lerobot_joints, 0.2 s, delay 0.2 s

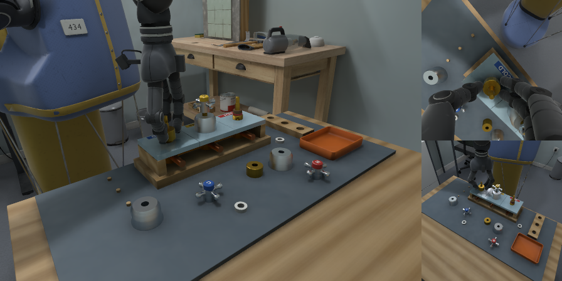R joints 122 38 -118 134 -68 13 69, 557 -163 929, 0 0 -100, -38 92 0, 32, tips 0 -29 177, 15 26 178, -15 26 178. Torso joints 596. Camera 941 -592 1165, -48 76 -43, 85 52 -3
{"j1.pos": 122.3, "j2.pos": 38.1, "j3.pos": -118.0, "j4.pos": 133.5, "j5.pos": -68.1, "j6.pos": 13.5, "j7.pos": 69.3, "grip.pos": 21, "thumb_x.pos": 0.0, "thumb_y.pos": -28.5, "thumb_z.pos": 176.7, "index_x.pos": 15.2, "index_y.pos": 26.2, "index_z.pos": 178.0, "middle_x.pos": -15.2, "middle_y.pos": 26.2, "middle_z.pos": 178.1, "t1.pos": 596.2}

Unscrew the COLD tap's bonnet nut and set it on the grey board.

{"j1.pos": 122.3, "j2.pos": 38.1, "j3.pos": -118.0, "j4.pos": 133.5, "j5.pos": -68.1, "j6.pos": 13.5, "j7.pos": 69.4, "grip.pos": 8, "thumb_x.pos": 0.0, "thumb_y.pos": -16.4, "thumb_z.pos": 172.8, "index_x.pos": 15.2, "index_y.pos": 12.5, "index_z.pos": 174.9, "middle_x.pos": -15.2, "middle_y.pos": 12.0, "middle_z.pos": 175.0, "t1.pos": 596.2}
